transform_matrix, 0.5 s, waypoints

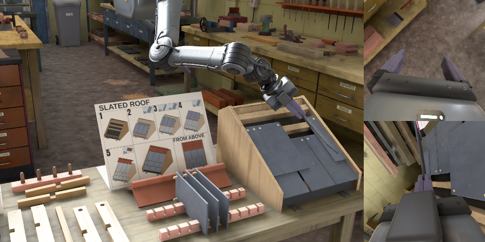R 253 -774 253, 70 -21 -68, -61 31 -73, 4. L 428 382 140, 55 -38 -74, -75 -61 -25, 94. Base. Camera -598 -1732 671, 39 85 -35, 91 -41 1
right matrix: -0.369 -0.609 0.702 0.253 -0.925 0.314 -0.215 -0.774 -0.089 -0.728 -0.679 0.253; gripper: 0.004
left matrix: 0.358 -0.754 0.551 0.428 -0.699 -0.607 -0.377 0.382 0.619 -0.251 -0.744 0.140; gripper: 0.094
base: 0.000 0.000 0.000

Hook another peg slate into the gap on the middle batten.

right matrix: -0.420 -0.404 0.813 0.266 -0.864 0.453 -0.221 -0.747 -0.279 -0.795 -0.539 0.207; gripper: 0.000
left matrix: 0.358 -0.754 0.550 0.427 -0.699 -0.607 -0.378 0.382 0.619 -0.250 -0.745 0.140
